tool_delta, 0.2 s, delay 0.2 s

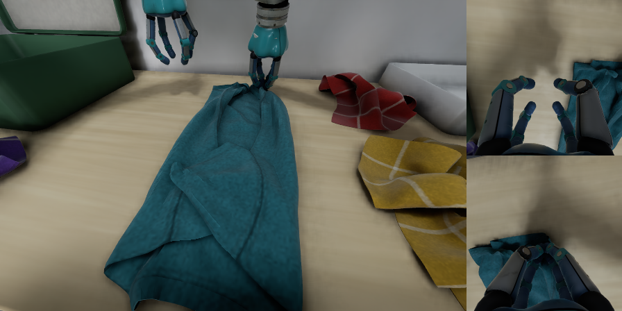R 79 149 447, 4 97 22, 46 18 -87, 1, tips 0 -5 124, 5 0 126, 0 9 124, -10 0 124. L -131 88 449, 2 99 11, 76 -8 65, 44, tips 0 29 123, 28 0 123, 0 -29 123, -29 0 123. Base. Head 5 42. Camera 982, 0 67 74, 100 0 0

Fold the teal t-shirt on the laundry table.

R497499503500500498499t500528477i462500463m500462465r537500466 L500500500500500500499t500500500i500500500m500500500r500500500 B500500500 E500499
